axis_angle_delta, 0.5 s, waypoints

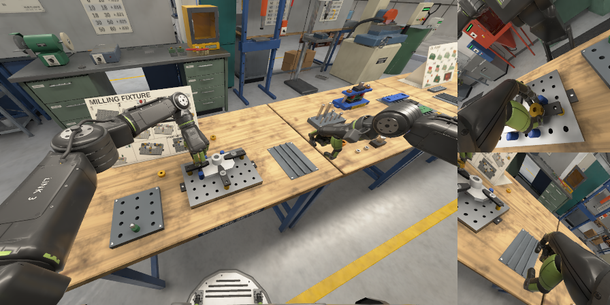R 491 -333 165, 0 0 -100, 91 42 0, 21, tips 16 21 106, 17 72 108, 6 44 74, -10 40 66, -21 39 60. L 517 118 96, -1 0 -100, 81 59 -1, 24, tips 15 -26 124, 24 -65 125, 6 -66 124, -10 -43 56, -22 -41 51. Base. Head -1 46. Camera 105 -3 570, 69 -1 -72, -2 -100 0

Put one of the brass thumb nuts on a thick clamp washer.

right position: 0.0 0.0 0.1; rotation: -0.42 0.06 -0.90 0.5; gripper: 2.1; thumb: 0.0 0.0 0.1; middle: 0.0 0.0 0.0; little: 0.0 0.0 0.0
left position: 0.0 0.1 -0.1; rotation: 0.02 -0.01 1.00 22.6; gripper: 3.3; thumb: 0.0 0.5 0.0; index: 0.0 -0.4 0.0; middle: 0.0 -0.5 0.1; ring: 0.0 0.0 0.0; little: 0.0 0.0 0.0
base: 0.0 0.1 0.0
head: -0.3 -0.1
